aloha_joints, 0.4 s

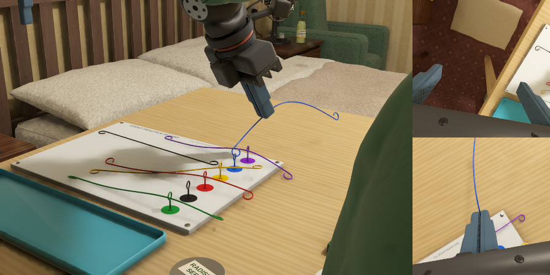R joints 124 12 -125 96 93 -70 108, 841 27 89, 42 -25 -87, -50 -86 1, 1. L joints 122 61 -109 92 105 -99 29, 781 495 214, 0 0 -100, 0 -100 0, 110. Torso joints 448. Camera 108 -215 329, 85 39 -35, 42 -91 0
[2.136, 1.066, -1.906, 1.601, 1.835, -1.723, 0.510, 1.00, 2.167, 0.216, -2.188, 1.683, 1.617, -1.221, 1.887, 0.01, 0.448]

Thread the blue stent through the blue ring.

[2.136, 1.065, -1.906, 1.600, 1.835, -1.723, 0.509, 1.00, 2.120, 0.312, -2.116, 1.742, 1.524, -0.975, 1.322, 0.04, 0.447]
